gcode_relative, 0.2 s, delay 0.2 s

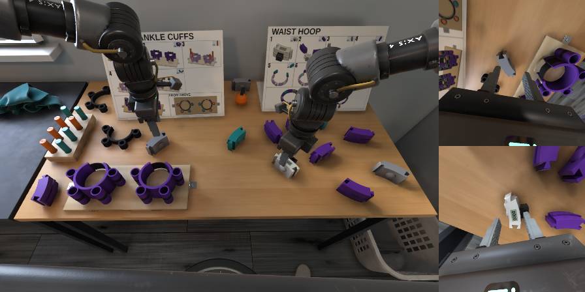R 476 -194 80, 0 0 -100, 72 -69 0, 48. L 542 210 129, 0 0 -100, -98 -17 0, 47. Head 2 54. Camera 123 2 611, 59 2 -81, 4 -100 0

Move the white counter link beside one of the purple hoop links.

G4 P0
